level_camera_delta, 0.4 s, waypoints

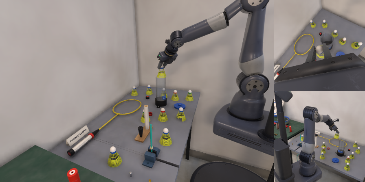R 147 218 968, -28 76 58, 90 1 44, 25. Base. Camera 526, -2 36 93, 100 6 0

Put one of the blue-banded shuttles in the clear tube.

R506505565500504500494 B500500500
